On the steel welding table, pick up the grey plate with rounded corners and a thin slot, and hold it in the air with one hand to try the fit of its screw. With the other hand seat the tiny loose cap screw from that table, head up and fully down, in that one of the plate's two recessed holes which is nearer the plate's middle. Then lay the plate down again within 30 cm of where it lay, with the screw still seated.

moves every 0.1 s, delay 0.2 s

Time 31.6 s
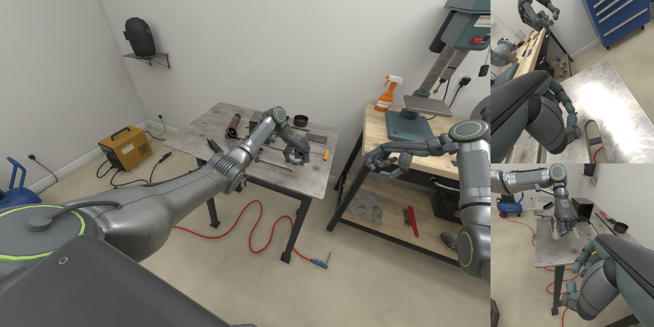C542 R616618368463591480445496583006t521538628i521574629m507552589r488548579l475547571e622591284 L557642404504600498405505530000t520455627i522437630m508447579r489451571l475452564e482600349 E526542

L499509467500509500500
L496511476
L495512484
L496511491
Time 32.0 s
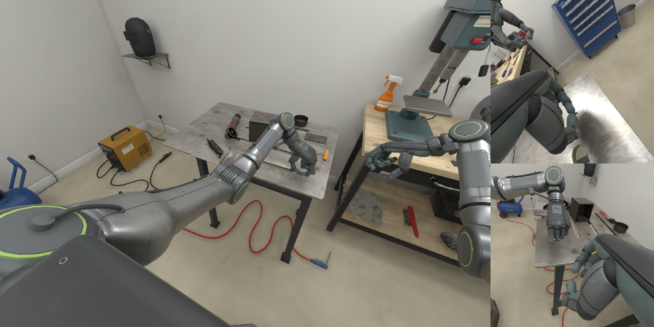C542 R616618368463591480445496583006t521538628i521574629m507552589r488548579l475547571e622591284 L559645391504600499412504548000t520455627i522437630m508447579r489451571l475452564e485606344 E526542

L497510495
L499508497
L499506498
hold
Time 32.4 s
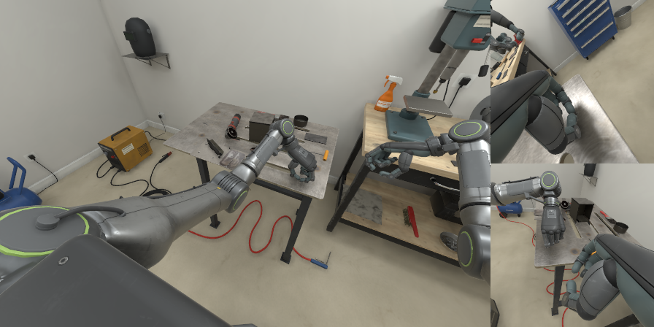C542 R616618368463591480445496583006t521538628i521574629m507552589r488548579l475547571e622591284 L558649387504600498413504549000t520455627i522437630m508447579r489451571l475452564e484611341 E526542

hold
hold
hold
hold
